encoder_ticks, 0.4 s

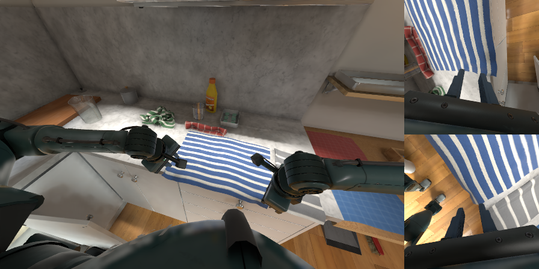R joints 88 46 -103 137 64 -83 29, 338 -148 1005, 23 -2 -97, 88 -43 22, 30. L joints 75 60 -90 138 49 -80 -38, 392 191 1023, 46 -4 -89, -77 48 -42, 30. Torso joints 497. Base. Head 12 42. Camera 111 17 1432, 73 15 -67, 21 -98 0
3045,2575,873,3603,2780,1107,2375,30,2904,2734,1025,3618,2603,1143,1617,30,497,0,0,2048,2184,2526

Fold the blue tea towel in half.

3043,2526,926,3555,2844,1080,2511,30,2952,2652,1034,3549,2684,1117,1489,30,497,0,0,2048,2186,2526
